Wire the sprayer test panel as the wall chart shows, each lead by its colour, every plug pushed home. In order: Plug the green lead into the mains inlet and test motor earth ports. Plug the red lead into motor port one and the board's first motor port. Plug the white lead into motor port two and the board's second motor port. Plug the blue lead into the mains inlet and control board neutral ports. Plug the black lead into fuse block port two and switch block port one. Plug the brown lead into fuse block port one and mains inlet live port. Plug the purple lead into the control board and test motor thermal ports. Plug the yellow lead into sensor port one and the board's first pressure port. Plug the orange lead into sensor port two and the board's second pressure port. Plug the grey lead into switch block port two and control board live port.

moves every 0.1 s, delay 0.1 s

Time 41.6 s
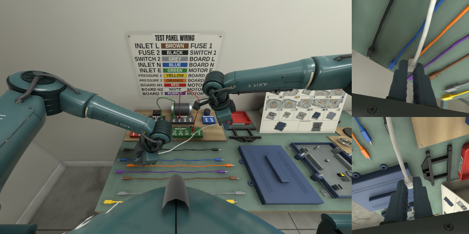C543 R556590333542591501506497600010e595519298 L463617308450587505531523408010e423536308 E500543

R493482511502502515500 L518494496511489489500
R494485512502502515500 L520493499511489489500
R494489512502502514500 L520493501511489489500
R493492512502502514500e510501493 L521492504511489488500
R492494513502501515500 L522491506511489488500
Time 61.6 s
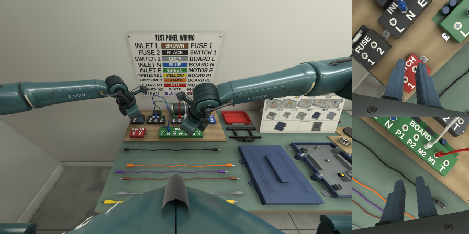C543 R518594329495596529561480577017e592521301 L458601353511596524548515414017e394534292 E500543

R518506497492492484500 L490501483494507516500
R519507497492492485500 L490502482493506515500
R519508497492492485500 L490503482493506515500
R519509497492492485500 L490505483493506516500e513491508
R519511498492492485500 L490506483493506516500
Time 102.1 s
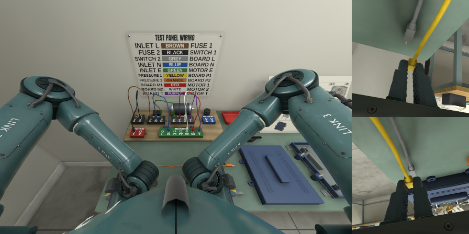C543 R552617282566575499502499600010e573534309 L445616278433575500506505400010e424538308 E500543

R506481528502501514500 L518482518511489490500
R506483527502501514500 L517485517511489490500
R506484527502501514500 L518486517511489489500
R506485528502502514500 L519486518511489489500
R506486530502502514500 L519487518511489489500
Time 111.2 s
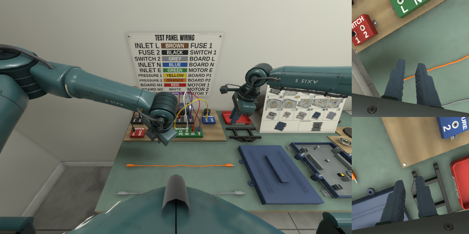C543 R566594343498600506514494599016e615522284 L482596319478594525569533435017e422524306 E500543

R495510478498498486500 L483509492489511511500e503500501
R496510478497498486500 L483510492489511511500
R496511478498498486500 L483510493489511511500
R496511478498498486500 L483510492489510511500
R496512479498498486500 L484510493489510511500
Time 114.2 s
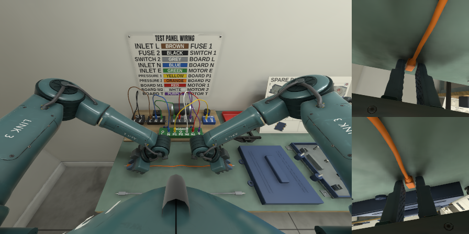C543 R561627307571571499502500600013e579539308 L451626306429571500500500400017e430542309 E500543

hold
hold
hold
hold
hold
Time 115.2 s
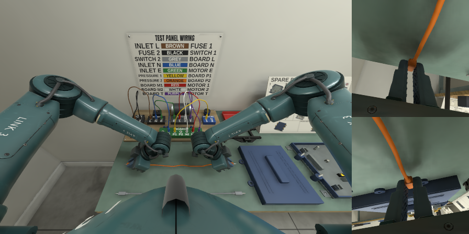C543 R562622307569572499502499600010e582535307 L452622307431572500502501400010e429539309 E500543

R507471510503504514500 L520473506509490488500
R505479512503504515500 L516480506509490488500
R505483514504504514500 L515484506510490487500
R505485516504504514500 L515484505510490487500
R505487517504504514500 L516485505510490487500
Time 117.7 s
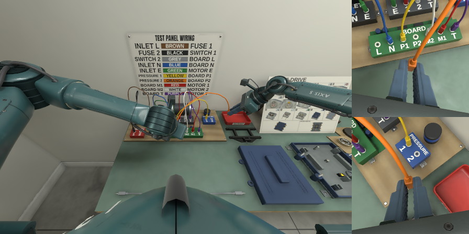C543 R570598362450582529545496589009e622538278 L500594330514581558592510463010e420532307 E500543

R484526518504503513500 L512530526509492489500
R482529514502502508500 L510536527505495494500e511527503
R482526511 L507534526502498498500e512520502
R481515511 L506521525
R480506511 L505509523
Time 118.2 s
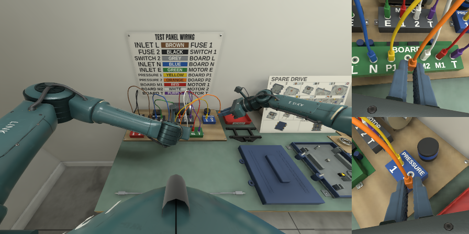C543 R563610371438571535550501587009e616548284 L507608343518571568597500475010e426545308 E500543

R487502507 L503503514
hold
R500499500 L500499500
hold
hold
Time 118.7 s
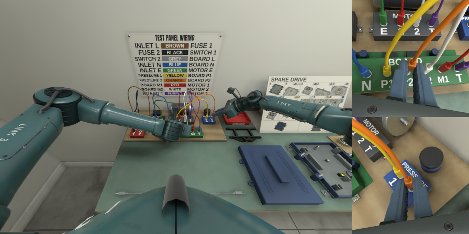C543 R557612375439571535550500587009e613549288 L508611349518570569597500475010e428547309 E500543

hold
R499500499 L499502500
R499500498 L499503500
R499501499 L499503500
R500502500
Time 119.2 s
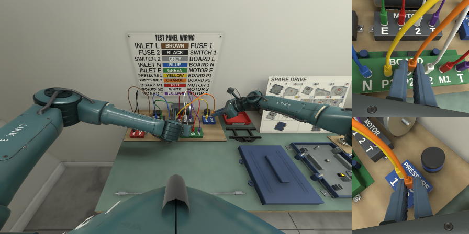C543 R557612374439571535550500587009e613549288 L508611349518570569597500475010e427547308 E500543

R500504500 L500503500
R500506500 L500506500
R500510500 L500510500
R500512500 L500512500
R500510499 L500509500
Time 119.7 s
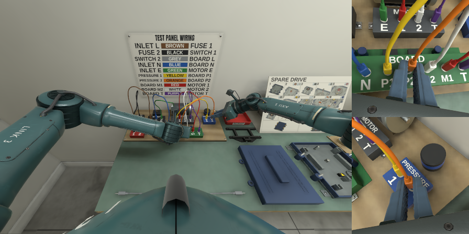C543 R557615374439571535550500587009e612551288 L508614349518570569597500475010e428549308 E500543

hold
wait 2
R500509500499500499500 L500508500498500501500
R500513500 L500513500
R501515500499500498500 L500515500
R501516500 L500516500497501500500e502503500
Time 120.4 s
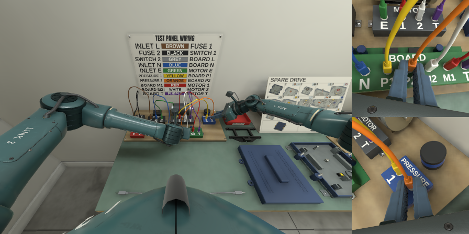C543 R557616375438570536550499587009e612553289 L508616350518570569597500475010e429551309 E500543

R501514500
R500511500 L500511500
R500506500498500499500 L500506500498500501500
R500501500499500500500 L500500500
R500499500 L500499500498500500500
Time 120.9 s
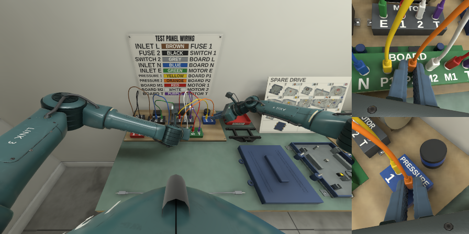C543 R557617375439570536550500587009e612553289 L508617350518570570597500475010e429550309 E500543

hold
hold
R500499500500500500510 L500499500500500500510
R500500500500500500507 L500500500500500500507
hold
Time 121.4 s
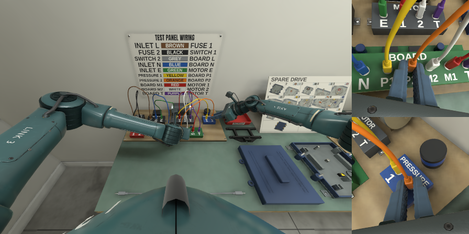C543 R557617374439570536550500587015e612552288 L508617349518571568597500475010e428550308 E500543

hold
R503498498 L499497497
R507492496 L498492492
R513484493 L496483486
R517478490 L495475480
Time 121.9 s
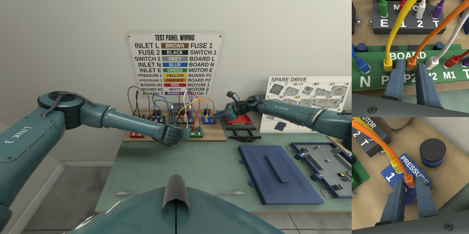C543 R558616373439570536550500587016e613551287 L508615348518571568597500474017e427549308 E500543

R519474489500499498500e514481487 L494468476499501501500e492477501
R519471489499498495500 L494463474497503504500
R517471485497498492500 L491465473495505508500
R513476477496497488500 L487473472492508511500
R508483472496496486500 L485483475490509512500
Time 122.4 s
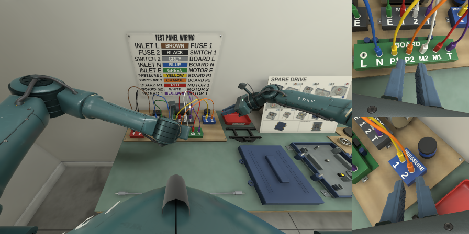C543 R567602367443575533548498587016e620541280 L504598335517574565595504470017e423537308 E500543

R504490473496496485500 L485491479490510513500
R501496474496496485500 L486497482490510513500
R499498475496496485500 L486499484490510513500
R499499474496496485500 L486500484490510513500
R498500473496496485500 L485501483490510513500
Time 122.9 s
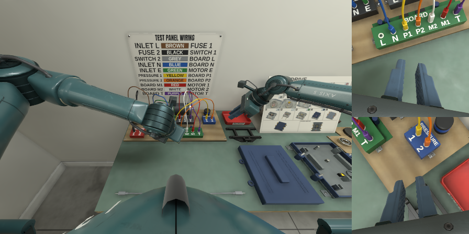C543 R569596353463590524541492591016e624532275 L496593324508587548586518452017e419527306 E500543

R497502472496496485500 L485502483490509513500
R496502471495496485500e496487503 L484503482490509513500
R496503471495496485500e495488505 L483504482490510513500
R496504470496496485500e495490505 L482505482489510513500
R496505468496496485500e493491507 L482506481489510513500
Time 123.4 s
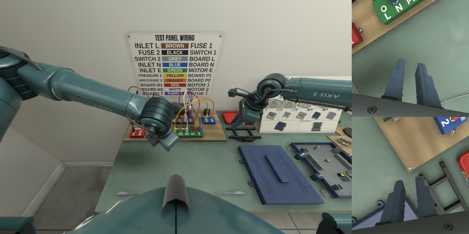C543 R567597338488598515532490594016e622527275 L488595314493595531570527433017e419524305 E500543

R495506467496496485500e491491509 L482507481490510513500
R495507467496496485500e489491512 L481508481490510513500
R495508467495496485500 L480509481490509513500
R495508468495496485500 L481510481490509513500
R495510468495496485500 L481511481490510513500
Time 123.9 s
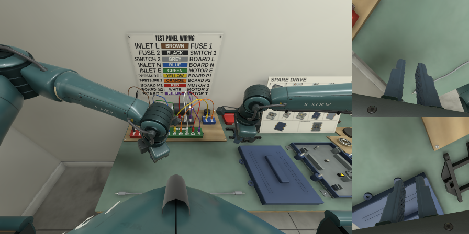C543 R565601321515599508521489597016e617522281 L478599304475595516549527417017e421523305 E500543

R495510468496496486500 L482511482490510513500
R495510469496497486500 L482512482490510513500
R495511470496497485500e469499526 L483512483490510513500
R495512472496496485500e463501528 L483512483490510513500e514507504
R496512473495496485500 L483512484490509513500
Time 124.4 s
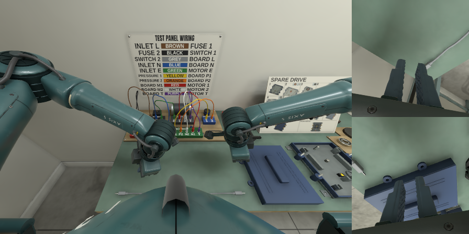C543 R562606304541591502512492599016e605521293 L468605294454589505527519406017e426527308 E500543

R496512474495496485500 L484513484490509513500
R496514472496496485500 L483515483491510512500
R496517467496496485500 L480518480491510512500
R496520467497497488500 L479521480492508511500
R496522473497498492500 L483523484494506508500
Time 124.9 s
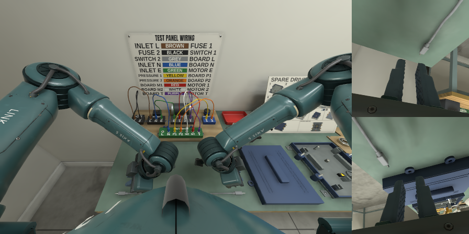C543 R559613289565576500503498600016e583529306 L458612285435576500506506400017e434534310 E500543

R497518483498499496500 L489518490496503504500
R499509493499500498500 L496509496
hold
R500500500 L500500500
hold
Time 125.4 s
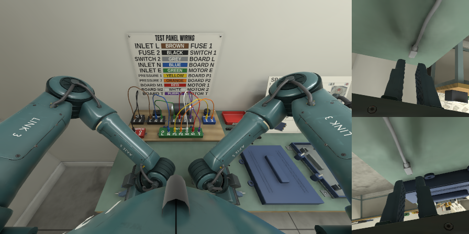C543 R558620281571570499501500600016e573538309 L453620281429571499501500400017e436541310 E500543

R502503500 L498503500
R506508501 L494509499
R507512501500501501500 L493512499
R506512500 L494512499500501500500
R503510500 L496510500
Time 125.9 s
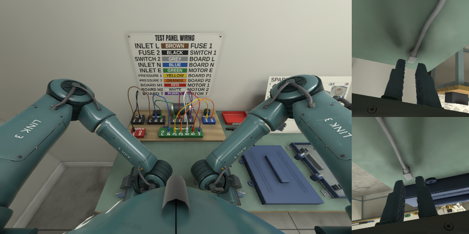C543 R560624281570571499502500600016e575540309 L451623280429571499501500400017e435543310 E500543

R501508500 L499508500500500500500
R500505500 L500505500
hold
hold
R500500500500500500483 L500500500500500500483
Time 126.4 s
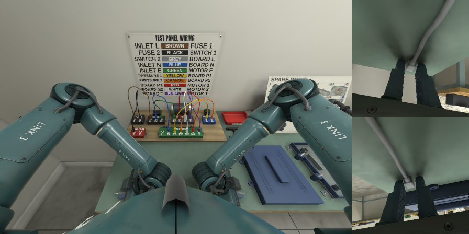C543 R561627281570571499502500600016e575542309 L450626280429571500500500400017e435545310 E500543

hold
hold
hold
R499498500 L500498501
R497488503501500501500 L499490505501499499500
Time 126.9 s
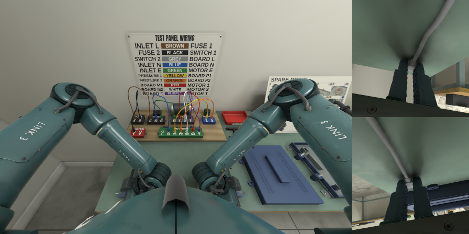C543 R561627281570571499502500600010e575542309 L450626280429571500500500400010e435545310 E500543

R494476507502501502500 L498481511502498497500
R487468514505505506500 L496476519504496493500
R482466519508508510500 L494475525506494489500
R482472519509510512500 L494479523508493487500
R484479517510510513500e517476490 L496484518508492487500
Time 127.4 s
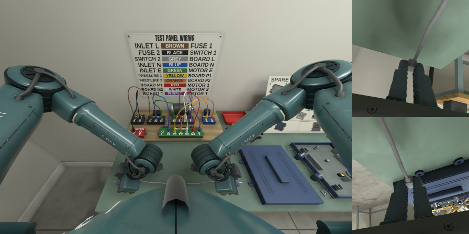C543 R555613287562579500510492599009e580531307 L449616289439579500508507401010e424534308 E500543

R484482516510510513500e517480491 L497487517508492487500
R483483516510510513500 L497488518508492486500
R482484518510510513500 L497490519508492486500
R480485518510510513500 L498492520508492486500
R478486518510510513500 L499493522509492486500
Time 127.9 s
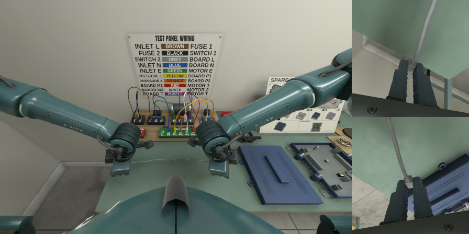C543 R546604297542591506532479592010e589522302 L447610299460592505525517405010e404526298 E500543

R477487518510509513500 L499495522508492487500
R476488519510509513500 L500496523508492487500
R474489520510510513500 L500497523508492486500
R473491520510510513500 L500496522509492486500
R472492519510510513500e495497501 L500495521508492486500
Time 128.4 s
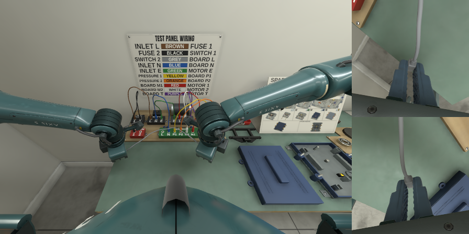C543 R533597307522596518554473580010e591519300 L447607311483597515544521413010e389526286 E500543

R471493519510509513500 L501494518508492486500e483503479
R471494520510509513500 L501493516508492486500
R471496519509510513500 L502492514509492486500
R471497518509510514500 L502491512508492486500
R470498518510509514500 L502491511508492487500
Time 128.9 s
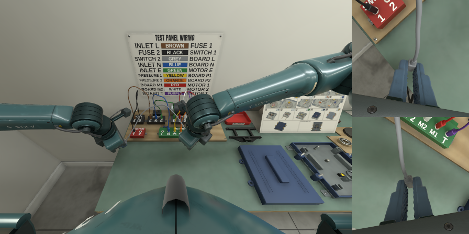C543 R518593317504594533574475563010e587519302 L447603319505595530562520424010e380528275 E500543

R471499518511509513500 L502491511508492487500
R471500517510510513500e484506507 L503493513508492486500
R471501517510510513500 L503496516508493486500
R471503518510509513500 L503501521508492486500
R472504518510509513500 L504506526508492486500
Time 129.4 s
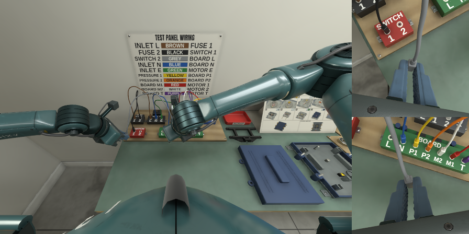C543 R502593327490585551588484544010e580523306 L449599327523586545576513437010e374533265 E500543

R473507518509509513500 L506513531508493487500
R475511519508508512500 L506518534508494488500e506510514
R481519521508507510500 L506519529507494489500
R487527523507506509500 L504517519506494491500
R491533524504504506500e490525502 L503513510503496494500e501511503
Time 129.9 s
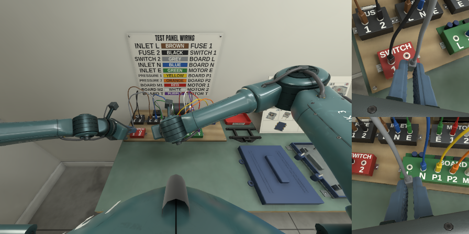C543 R490600338482573566596498528010e570534309 L452607342534573559585502448010e375539269 E500543

R493533525 L503507506
R493522525 L507504511
R494510523 L510503517
R497502514 L508502513
hold
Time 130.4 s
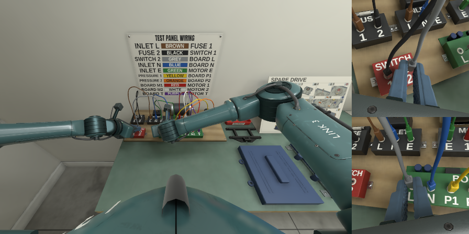C543 R486612350481571568597500526010e565544310 L455611349535571561587500450010e378543274 E500543

R500499500501500500500
hold
hold
hold
hold
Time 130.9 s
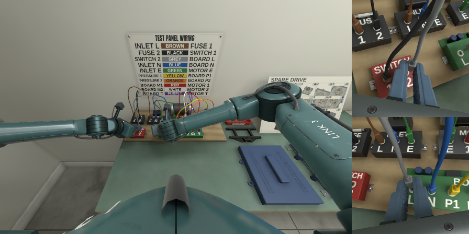C543 R486612351481570569597500526010e565544310 L455611349535571561587500450010e379543275 E500543

R500502499 L499501500
R499504499 L498502501
L498503501
L499503500
R500502500 L500504500
